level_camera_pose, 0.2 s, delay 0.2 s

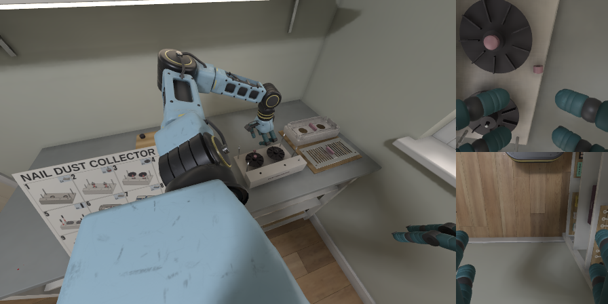R 348 304 8, 0 100 0, -30 0 95, 112, tips 19 -66 131, 19 66 131, -19 66 131, -19 -66 131. L 146 490 495, 2 100 1, -50 0 87, 33, tips 18 25 109, 19 -25 110, -19 -25 110, -19 25 109. Base. Head 72 49. Camera 578, 0 75 66, 100 0 0
R587576252500600500470500595112t500500500i500500500m500500500r500500500 L536622374502600501450500587033t500500500i500500500m500500500r500500500 B500500500 E500500

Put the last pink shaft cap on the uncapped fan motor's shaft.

L533621374500600500450500587034i500499500m500500499
